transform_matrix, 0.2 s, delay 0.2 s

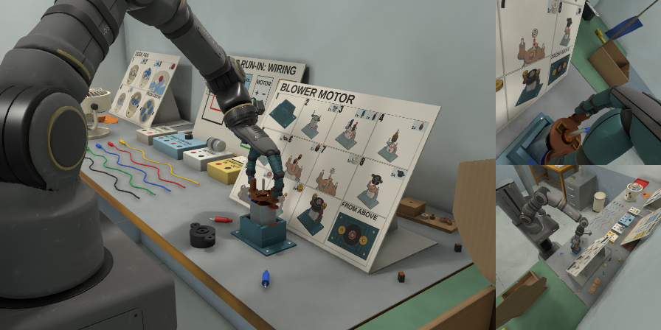R 474 130 111, -2 0 -100, 3 -100 0, 66, tips 13 3 105, 18 79 107, 3 84 105. Base. Camera -30 -522 411, 56 77 -30, 81 -59 -1
matrix: 0.999 0.026 -0.023 0.474 0.026 -1.000 -0.004 0.130 -0.023 0.004 -1.000 0.111; gripper: 0.066; thumb: 0.013 0.003 0.105; index: 0.018 0.079 0.107; middle: 0.003 0.084 0.105
base: 0.000 0.000 0.000

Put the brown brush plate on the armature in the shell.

matrix: 0.999 0.026 -0.023 0.474 0.026 -1.000 -0.004 0.130 -0.023 0.003 -1.000 0.100; gripper: 0.051; thumb: 0.013 0.012 0.105; index: 0.018 0.078 0.107; middle: 0.004 0.076 0.105
